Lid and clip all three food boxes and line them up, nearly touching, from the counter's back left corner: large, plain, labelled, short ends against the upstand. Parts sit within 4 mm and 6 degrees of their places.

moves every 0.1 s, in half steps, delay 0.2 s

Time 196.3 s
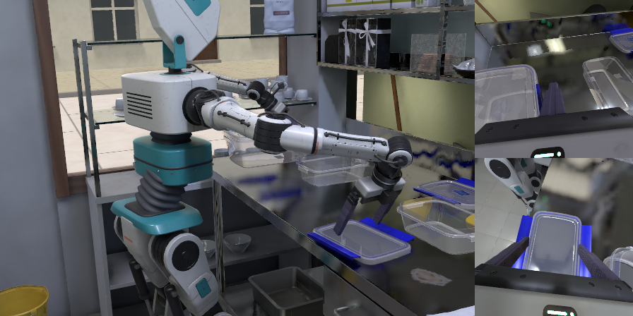C514 R579635585475587543586500550128e523565565 L566612783571570511527488404000e447551795

hold
R502508501500500500467
R506516502
R504520501
R502516501
R500510500
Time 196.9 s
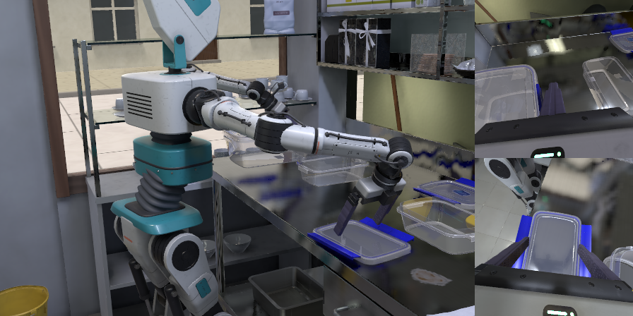C514 R580636586475587543586500550128e523565565 L566612783571570511527488404000e447551795

R500506500
R500508500
R500512500
R500516500
R500516500
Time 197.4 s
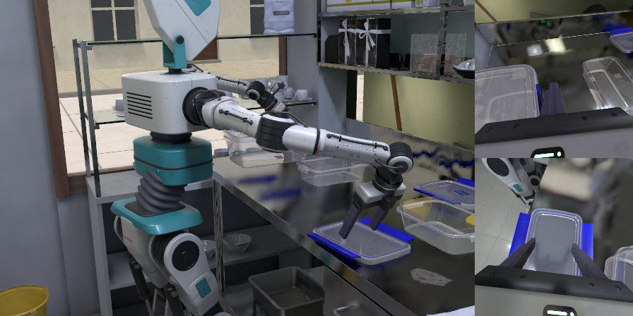C514 R580639586475587543586500550095e524564566 L566612783571570511527488404000e447551795

R500510500
R500504500500500500526
hold
hold
hold
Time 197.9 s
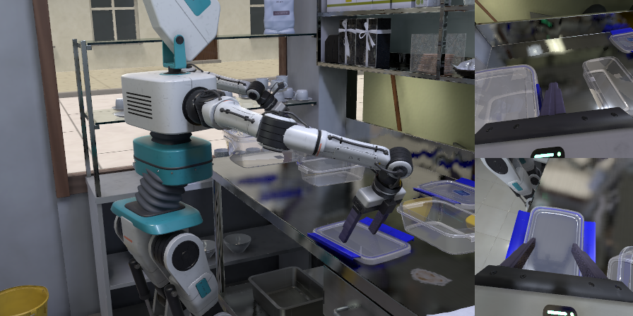C514 R580642586475587543586500550095e525564566 L566612783571570511527488404000e447551795

hold
hold
hold
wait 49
R500490500
R500474500
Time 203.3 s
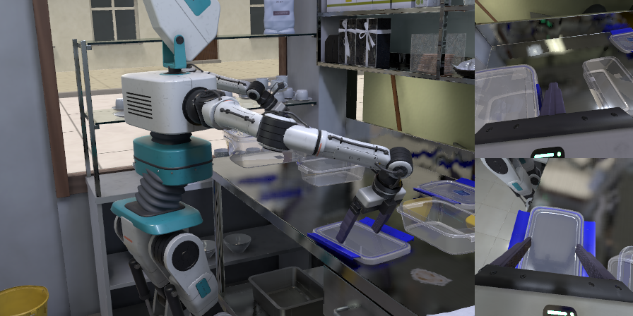C514 R580642586475587543586500550116e525564566 L566612783571570511527488404000e447551795

R499464502
R499466502
R500480500
R500492500
hold
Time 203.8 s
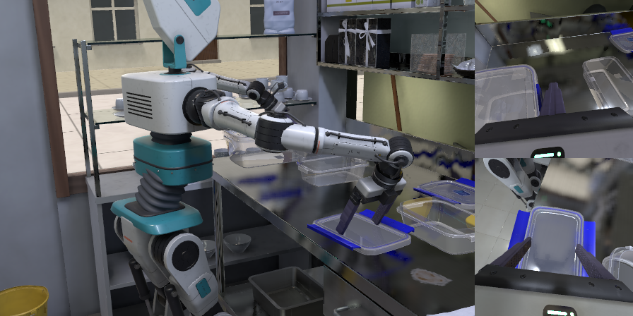C514 R580635586475587543586500550116e523564565 L566612783571570511527488404000e447551795

hold
R501458517500506500500e485512493
R503418537500512500500
R503414556500518500500
R502434572502522501500
R504462590502528501500
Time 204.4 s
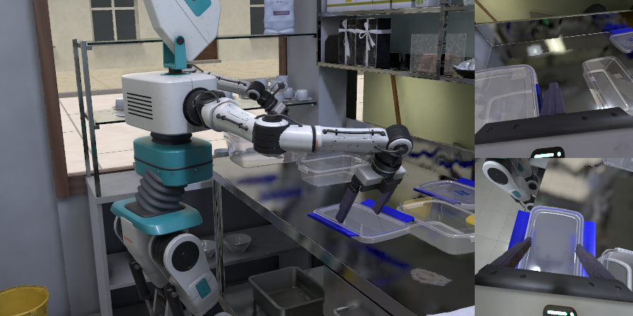C514 R580626589477587544589500546116e521566564 L566612783571570511527488404000e447551795

R506482603502534501500
R507494607502536501500
R506498609502536501500
R506500609502536501500e502502501
R506500609502536501500e513500506
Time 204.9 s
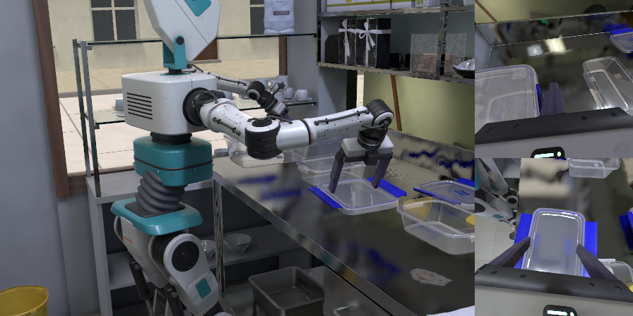C514 R582616614490587548598500520121e517567562 L566612783571570511527488404000e447551795

R507500607502536501500e522496511
R507500607502536501500
R507500607502536501500
R507500607500536500500
R507500607500536500500
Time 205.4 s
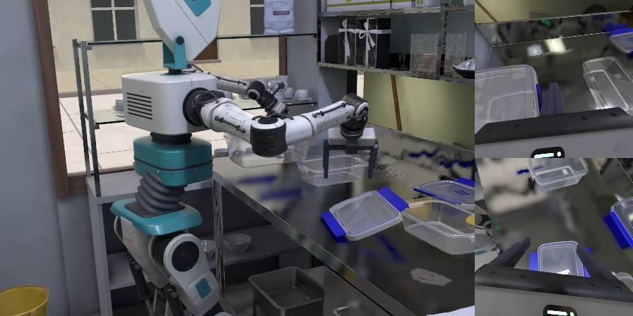C514 R584615643507587549599500486121e521566564 L566612783571570511527488404000e447551795

R507500607503536499500
R505500605503536499500
R505500605500534500500
R507500606500534500500
R507500606502536501500e568462600
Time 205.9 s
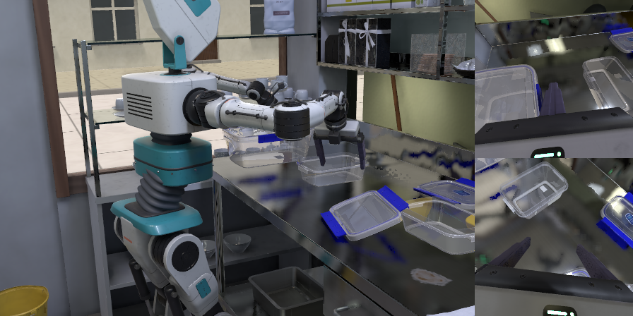C514 R586615672523587544589500454121e537558575 L566612783571570511527488404000e447551795

R505500605503536499500
R506500603501536498500
R506502603500536500500
R506500603502536501500
R504500602503536499500e517482634
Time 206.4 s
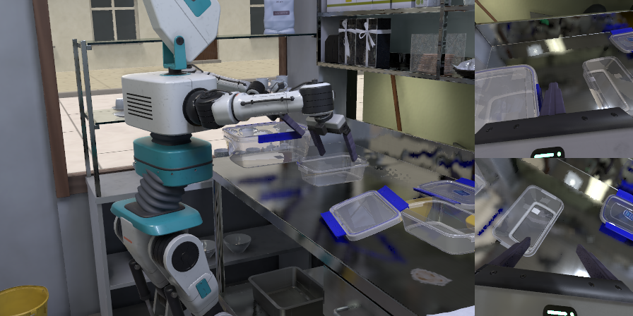C514 R587615701536587534569499427121e555549604 L566612783571570511527488404000e447551795

R505502601501534498500
R504512583500528500500
R503520560502520501500
R503514530503510499500 L500500500
hold
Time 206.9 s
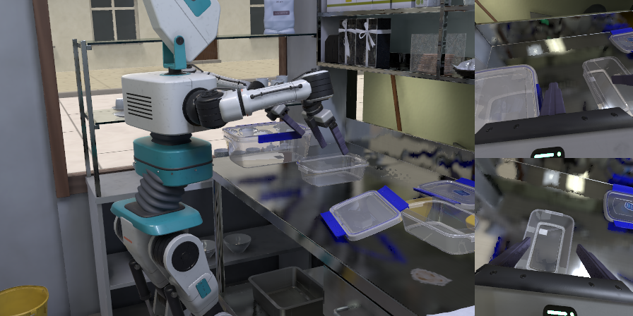C514 R589617728545587520543499410121e559546640 L566612783571570511527488404000e447551795

hold
R501500498500500500500
hold
R500498494500498500474
R498494455495486503500
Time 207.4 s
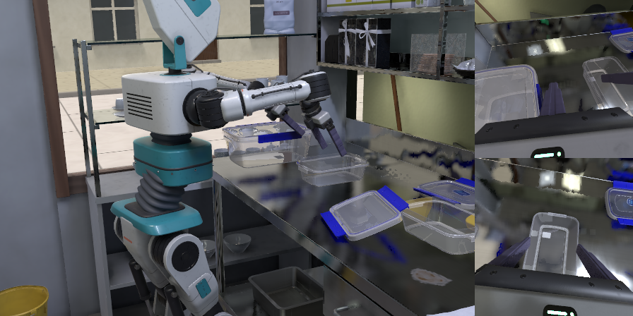C514 R589619732546587519538500408121e559547645 L566612783571570511527488404000e447551795

R496490415487476506500
R497490394485470508500e502488398
R496496391483470507500e495490399
R493498393483470507500
R494500391482470505500
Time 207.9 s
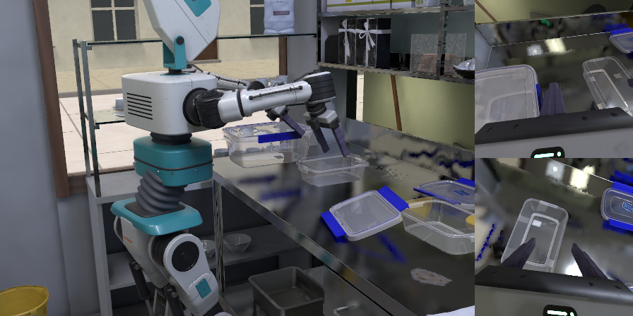C514 R588617714539590520555494416095e560546629 L566612783571570511527488404000e447551795

R496502389482470505500
R496504389482470505500
R498506390480470502500
R498506392481470500500
R498508392484470499500
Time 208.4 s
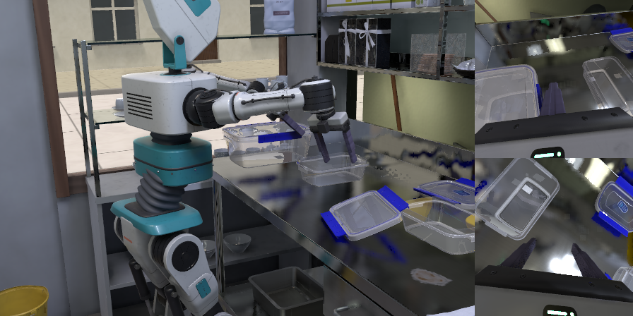C514 R587617684531594515576485437095e554548602 L566612783571570511527488404000e447551795

R498510390482470498500
R498510390482470498500
R500510392482470496500
R500514392483470494500
R499516394483470494500
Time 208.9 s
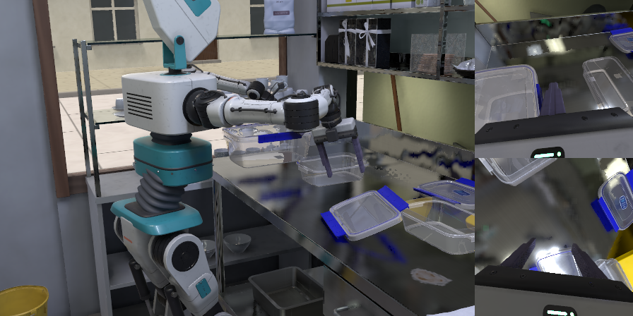C514 R586619655529595509590476465095e541556580 L566612783571570511527488404000e447551795

R499518394483470494500e425544446
R501518395484470492500e419550450
R501522395486470491500e413544457
R500524403486474491500e417532464
R501516439491484495500
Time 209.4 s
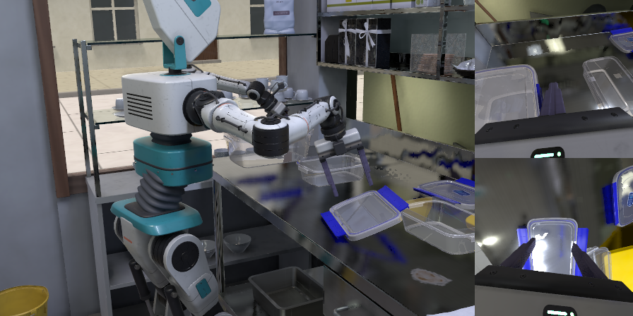C514 R586624626533594505594467496095e521567564 L566612783571570511527488404000e447551795

hold
R501502498498500499500
R500500500
R502502501
R510518501500498500500
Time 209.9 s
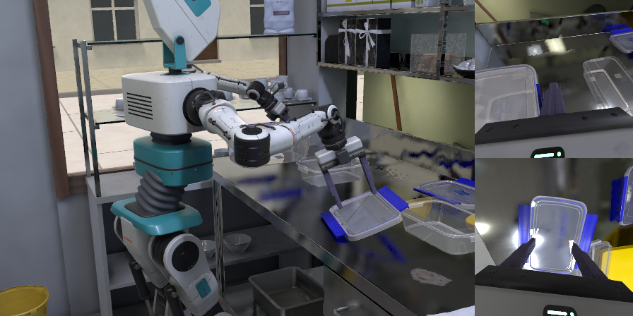C514 R586627615536593503593464507095e509572559 L566612784571570511527488404000e447551795

R517534499498496499500
R518538497498496499500
R515532499501496498500
R511524499501498498500
R506516500
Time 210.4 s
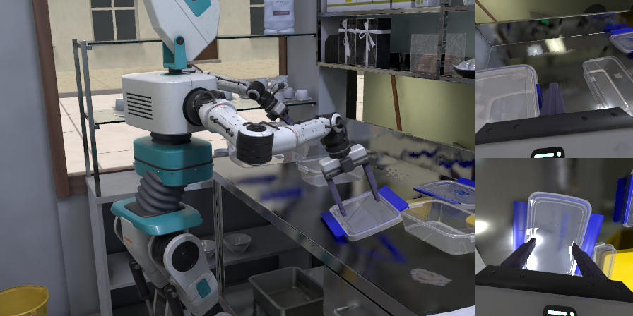C514 R589633615536593503593464510095e511570560 L566612783571570511527488404000e447551795

R504508501
R502504501500500500528
hold
R502504501
hold
hold
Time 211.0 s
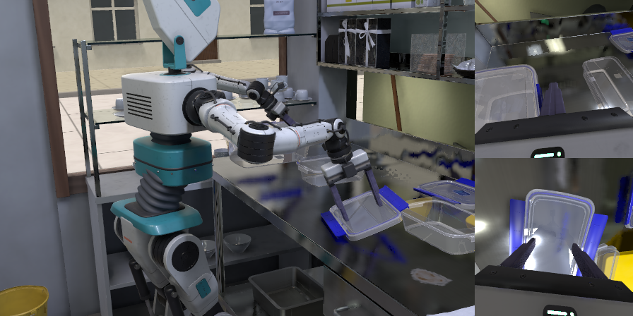C514 R590636615536593503593464510095e512569560 L566612783571570511527488404000e447551795

R500506500
hold
hold
R498506499
R498494499
R498482499
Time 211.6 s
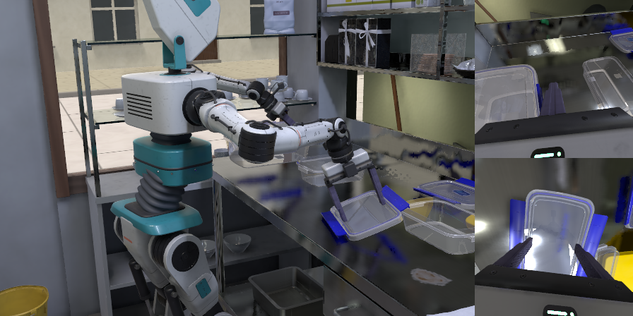C514 R591636615536593503593464510110e513569560 L566612783571570511527488404000e447551795

R500470500e494508498
R497470501e494508498
R500482500e498504499
R500494500
hold
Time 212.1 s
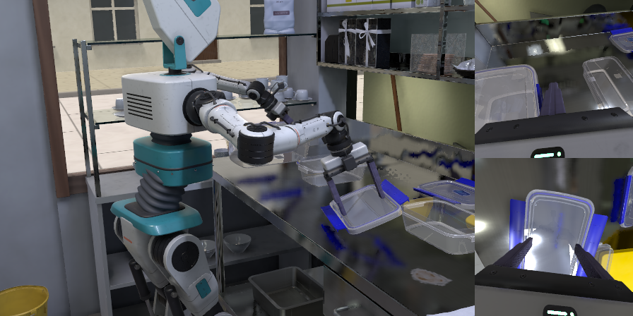C514 R590630615537593504592463510110e512570560 L566612783571570511527488404000e447551795

hold
hold
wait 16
R500484534499512504500
R498472571500524506500
R498472590499528508500
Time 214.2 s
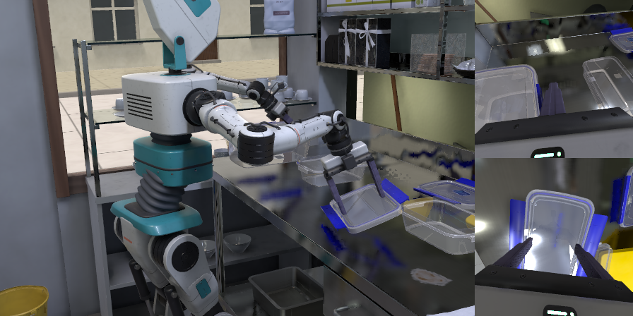C514 R590630615536593503593464509110e512570560 L566612783571570511527488404000e447551795

R496478589499528508500
R496482589501528509500
R496482589503528509500
R496482589504530508500e571454580
R497482592502530507500e564456582
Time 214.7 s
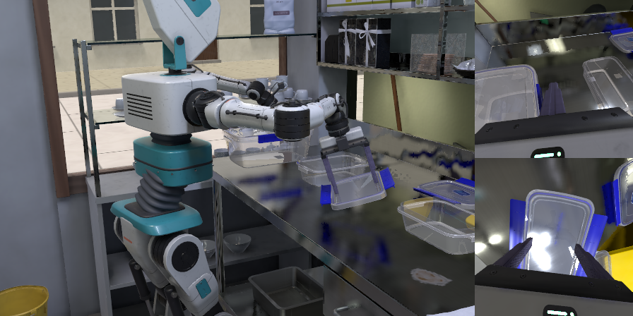C514 R589624639528596495594471484110e535560573 L566612783571570511527488404000e447551795

R497482592502528507500e555458588
R495484591504528508500
R495482591506528508500
R495484591506528508500
R497492592504528506500
